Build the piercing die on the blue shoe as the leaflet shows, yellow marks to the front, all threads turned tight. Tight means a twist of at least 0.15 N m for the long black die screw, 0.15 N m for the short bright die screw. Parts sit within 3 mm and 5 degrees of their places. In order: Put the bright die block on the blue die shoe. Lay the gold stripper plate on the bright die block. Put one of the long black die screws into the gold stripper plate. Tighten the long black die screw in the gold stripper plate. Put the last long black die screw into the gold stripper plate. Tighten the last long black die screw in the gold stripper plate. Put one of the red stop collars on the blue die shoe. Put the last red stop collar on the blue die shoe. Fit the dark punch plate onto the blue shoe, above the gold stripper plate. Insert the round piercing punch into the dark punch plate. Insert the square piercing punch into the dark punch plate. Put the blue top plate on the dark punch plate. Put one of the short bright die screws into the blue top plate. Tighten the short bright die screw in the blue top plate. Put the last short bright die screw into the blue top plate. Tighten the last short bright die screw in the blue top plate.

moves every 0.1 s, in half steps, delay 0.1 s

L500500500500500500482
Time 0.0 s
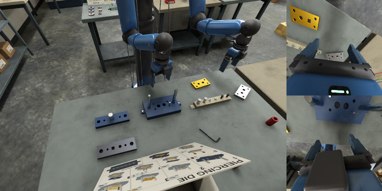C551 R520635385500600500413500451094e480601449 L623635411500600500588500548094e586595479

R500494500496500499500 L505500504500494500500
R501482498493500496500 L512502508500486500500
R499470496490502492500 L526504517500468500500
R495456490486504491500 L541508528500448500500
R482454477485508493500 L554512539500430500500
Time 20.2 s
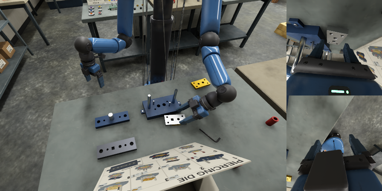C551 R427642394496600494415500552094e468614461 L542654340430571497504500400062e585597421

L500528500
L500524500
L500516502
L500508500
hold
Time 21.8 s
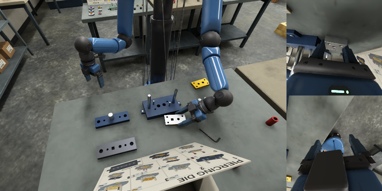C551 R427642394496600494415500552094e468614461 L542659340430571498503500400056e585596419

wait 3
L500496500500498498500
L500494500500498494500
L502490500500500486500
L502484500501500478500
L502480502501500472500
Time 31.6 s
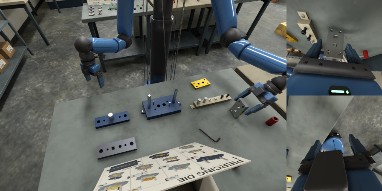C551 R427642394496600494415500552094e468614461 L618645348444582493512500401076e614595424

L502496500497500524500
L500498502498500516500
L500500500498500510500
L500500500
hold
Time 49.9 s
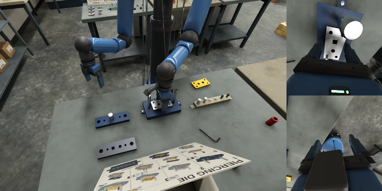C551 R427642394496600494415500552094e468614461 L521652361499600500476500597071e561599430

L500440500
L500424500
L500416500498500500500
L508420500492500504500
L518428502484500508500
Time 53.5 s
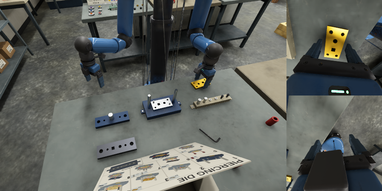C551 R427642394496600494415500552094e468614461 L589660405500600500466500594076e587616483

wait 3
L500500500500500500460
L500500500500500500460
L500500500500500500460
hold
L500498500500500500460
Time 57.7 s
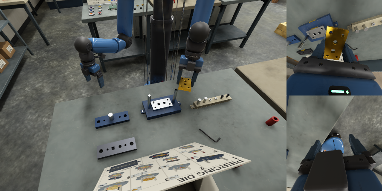C551 R427642394496600494415500552094e468614461 L547622367490596474594500466056e576611446

L442496481502564484500
L442496481502564484500
L442494483502564484500
L442496485504562486500
L446496489504556488500
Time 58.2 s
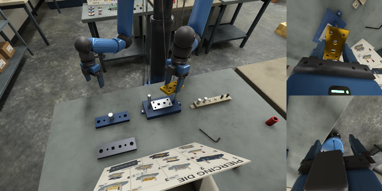C551 R427642394496600494415500552094e468614461 L529622361492598483551490414056e565603434

L454496493504548490500
L468494497504534492500
L484494498502520496500
L494496500
L498496502500502500500
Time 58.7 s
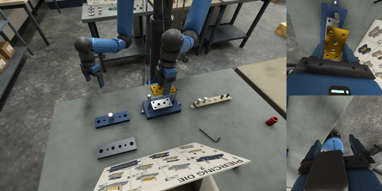C551 R427642394496600494415500552094e468614461 L521622359494599488524490403056e560599429

hold
hold
L500498502
L502502502502500500500
L502514502506500496500
L502528504512500494500
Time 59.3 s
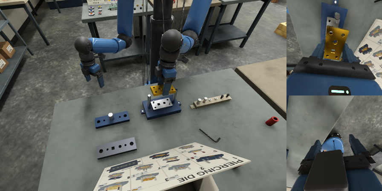C551 R427642394496600494415500552094e468614461 L521623360494599489524491403056e560599429

L502546506514500492500
L502560504514500492500
L500560502508500496500
L502550502
L502536504
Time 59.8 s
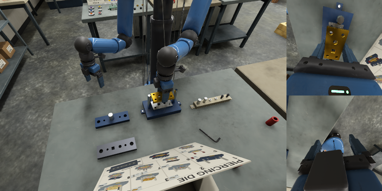C551 R427642394496600494415500552094e468614461 L521639360500600500523500403056e560598429

L500518502
L500506502
L500500500
hold
hold
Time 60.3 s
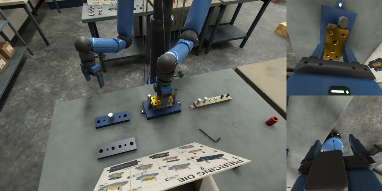C551 R427642394496600494415500552094e468614461 L521644360500600500523500403056e560599429

hold
L500498502
L500500504
L502504504
L502508504502500500500
L502512502
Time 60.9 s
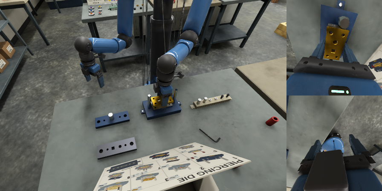C551 R427642394496600494415500552094e468614461 L521645361500600500523500403056e561599430

L500514500
L500516500
L500516502
L500512502
L500506502
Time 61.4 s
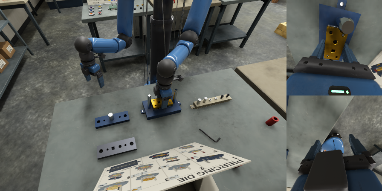C551 R427642394496600494415500552094e468614461 L522650361500600500523500403056e561599430

hold
hold
hold
L500502502500498500514
L500500502
hold
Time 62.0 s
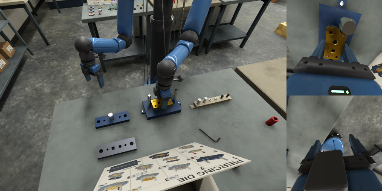C551 R427642394496600494415500552094e468614461 L522650361500600500523500403056e561599430

hold
L500498500
hold
hold
hold
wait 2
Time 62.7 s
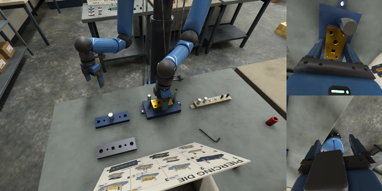C551 R427642394496600494415500552094e468614461 L522650361500600500524500403070e561599430

L500488500500500500460
L500476500500500500460
L500456500500500500460
L500438502
L500422500
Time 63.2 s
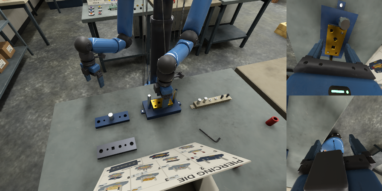C551 R427642394496600494415500552094e468614461 L522643361500600500524500403062e561599429

L502418498498498500473
L514426494488484506500
L530442489480468513500
L554464487482450512500
L574482484490432512500
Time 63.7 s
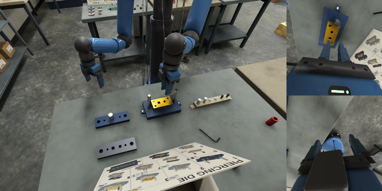C551 R427642394496600494415500552094e468614461 L526624359495599489541492409028e562599429

L584492486496420514500
L586498488498418514500
L580500492498424512500
L566500496498436510500
L546500499498456506500
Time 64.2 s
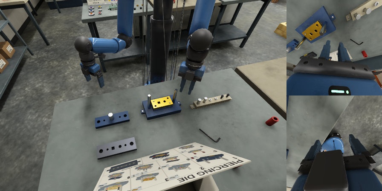C551 R427642394496600494415500552094e468614461 L550622356494598481594499465028e574605434

L528500499498472504500
L512500500498486502500
hold
hold
R500498500 L500498500
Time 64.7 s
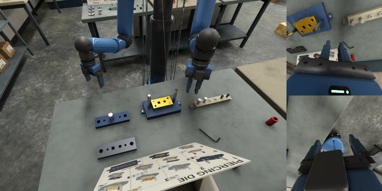C551 R427642394496600494415500552094e468614461 L554622356495598479597500477028e576606435

R500490500e500490500 L500488500e500490500
R500476500e500476500 L500474500e500476500
R500468500e500468500 L500468500e500468500
R500472502e500472500 L500474502e500472502
R500486502e500486500 L500486502e500486502
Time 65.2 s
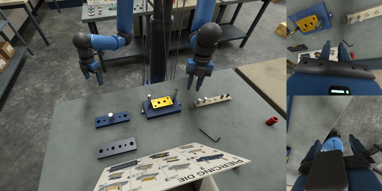C551 R427636394496600494415500552094e468608460 L554616356495598479597500477028e576600435

hold
hold
hold
hold
L508502502500494502500
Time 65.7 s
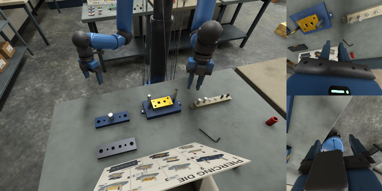C551 R427636394496600494415500552094e468608461 L553616356495598479597500477028e575599435

L518506502502482504500
L536514503506466506500
L552520505508450508500
L566526508510436512500
L574530512510426512500
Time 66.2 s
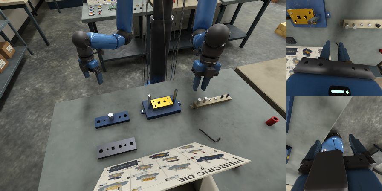C551 R427636394496600494415500552094e468608461 L563620356495598482599506509028e579600436

L578532514510422510500
L578532518510420510500
L575530520510420508500
L573530522510420506500
L573532526510420506500
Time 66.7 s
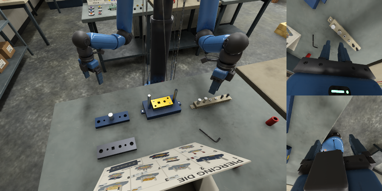C551 R427636394496600494415500552094e468608461 L586630362498599490559509580028e587603441

L571532528510420504500
L567532528510420502500
L563534528510424502500
L551534527508438500500
L537534521506454500500
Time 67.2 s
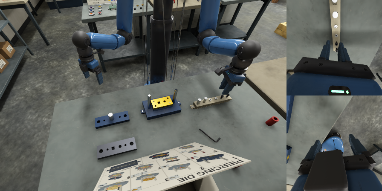C551 R427636394496600494415500552094e468608461 L604639369499600498491501600028e592605446

L522532511502472500500
L510524506500488498500
L502514502500496498500
L500506500
hold
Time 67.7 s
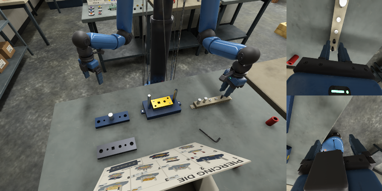C551 R427636394496600494415500552094e468608461 L607645371500600500477500597028e593606448

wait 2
L500504500
L500512500
L500522502500498500500
L502530502
L502526500
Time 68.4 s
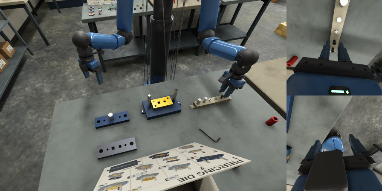C551 R427636394496600494415500552094e468608461 L607649371500600500477500597028e593606449

L500514500
L500506500
hold
hold
L500498500500500500472
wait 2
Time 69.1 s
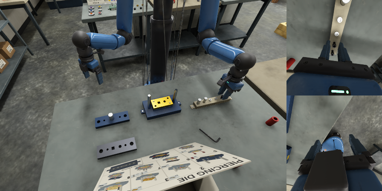C551 R427636394496600494415500552094e468608461 L607652371500600500477500597028e593606449

hold
hold
hold
hold
hold
L500494502
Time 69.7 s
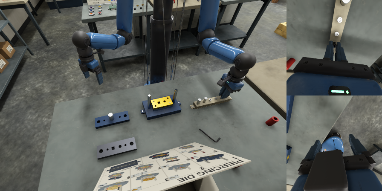C551 R427636394496600494415500552094e468608461 L607652371500600500477500597012e593606449

L500486502
L500472500
L500458498
L498442498498500500500
L492432496494500500500
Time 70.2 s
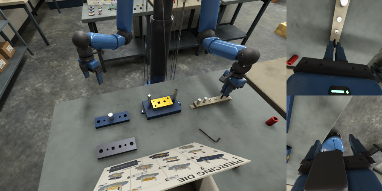C551 R427636394496600494415500552094e468608461 L607644371500600499477501597012e593606448

L476434489488496498500
L458440481482494498500
L435450476484492500500
L419460472486488504500
L407464470486488506500
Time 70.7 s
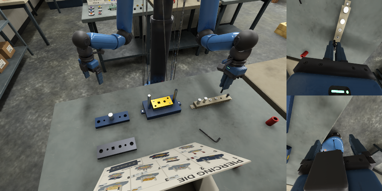C551 R427636394496600494415500552094e468608461 L593627365501599485470515594012e589605446

L403466474488488508500
L402466483490488508500
L400466487490488510500
L396468493494488512500
L396470499496488512500
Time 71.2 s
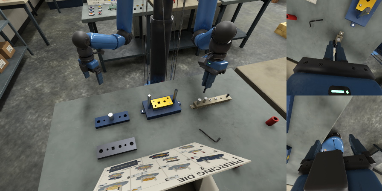C551 R427636394496600494415500552094e468608461 L565618360495597476457520588012e581603441

L396474505498490510500
L396480511500490510500
L398490515502488510500
L408502518506490508500
L428520518512492504500
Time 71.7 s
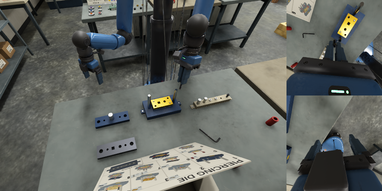C551 R427636394496600494415500552094e468608461 L539614363490597476447516584012e572601439

L450536515516494498500
L474556511522498491500
L492568508526500489500
L502566506524500489500
L504554504516500492500
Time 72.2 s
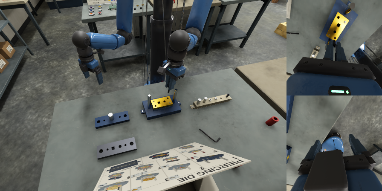C551 R427636394496600494415500552094e468608461 L530628366497600495445503583012e566598436

L502536502508500496500
L500522502
L500510502
L500504502
hold
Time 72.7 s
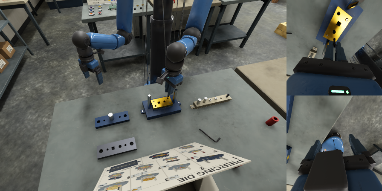C551 R427636394496600494415500552094e468608461 L530635367500600500445500583012e566598435

hold
hold
L500502500
L500504500
L500508500498500500500
L500510500
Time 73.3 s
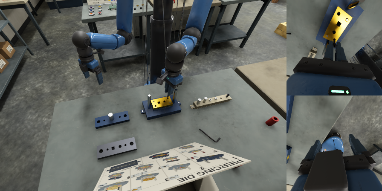C551 R427636394496600494415500552094e468608461 L530636367500600500445500583012e566598436

L500514500
L500516500
L500522500
L500528502
L500528502
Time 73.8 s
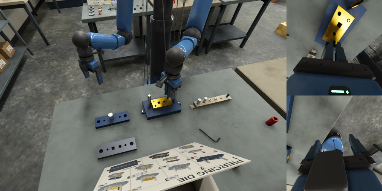C551 R427636394496600494415500552094e468608461 L530641367500600500445500583012e566598436

L500526502
L500518500
L500510502
hold
L500506500
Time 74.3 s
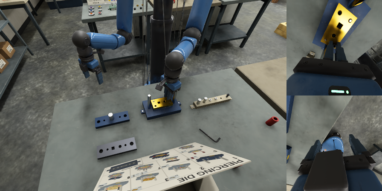C551 R427636394496600494415500552094e468608461 L530646367500600499445501583012e567599437

R500500498
hold
L500506500500502500500
L500506500500514500500
L500506500500534500500
L500506500500564500500
L500506500500588498500
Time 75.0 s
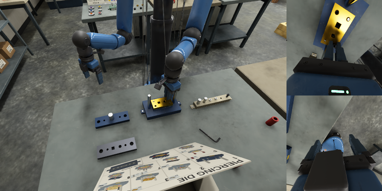C551 R427636394496600494415500552094e468608460 L530646367500600499462501592012e567599437

L500506500500600498500
L500506500500602498500
L500506500500602500500
L500506500500602500500
L500506498500602498500
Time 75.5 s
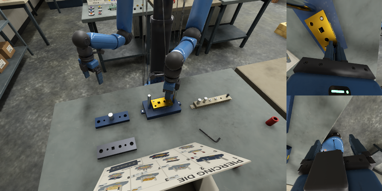C551 R427636394496600494415500552094e468608460 L530646367500600499544501590012e567599437

L500506498500602498500
L500504498500602498500
L500504498500602500500
L500504498500604500500
L498504498500604498500
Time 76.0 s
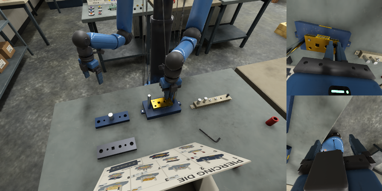C551 R427636394496600494415500552094e468608460 L530646367500600500600500505012e567599437

L498504498498602498500
L498504498498602500500
L498504498500602500500
L498504498500602500500
L498504498500602500500
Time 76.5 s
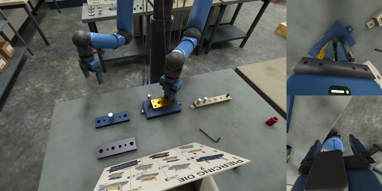C551 R427636394496600494415500552094e468608460 L530646367500600499561499421012e567599438

L498504498502604500500
L498504498500604500500
L496504500500604500500
L496504500498602500500
L496504500498602500500
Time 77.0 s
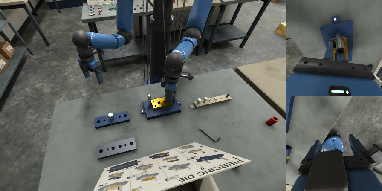C551 R427636394496600494415500552094e468608460 L530646367500600500477500403012e567599437

L498504500500602498500
L498504500500602498500
L498504500500604500500
L498504500500604500500
L498502500500602500500
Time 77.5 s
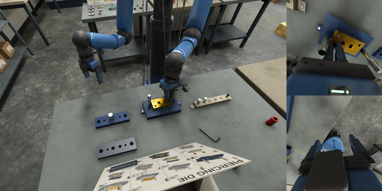C551 R427636394496600494415500552094e468608460 L530646367500600499404500473012e567599437

L498502500500594500500
L498502500500560500500
L498502500500522500500
hold
hold
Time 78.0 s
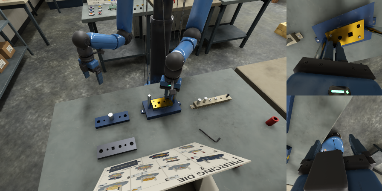C551 R427636394496600494415500552094e468608460 L530646367500600500404500528012e567599437

L498502500500500500510
L498502500500500500506
hold
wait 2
L500500500
hold
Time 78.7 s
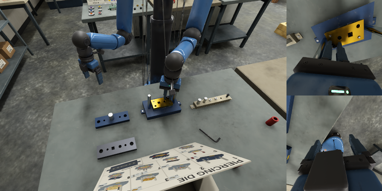C551 R427636394496600494415500552094e468608460 L530647367500600500404500528018e567599437

hold
hold
hold
L500492500500490500500
L500480500500472500500
L498480500500444500500
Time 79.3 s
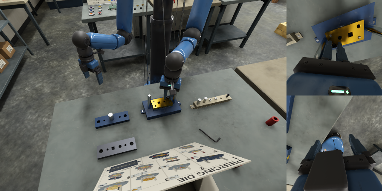C551 R427636394496600494415500552094e468608460 L530646367500600500403500525018e567599437

L496490502500412500500
L496498502500392502500
L498500502500386502500
L500500500500386500500
L500500500502388500500
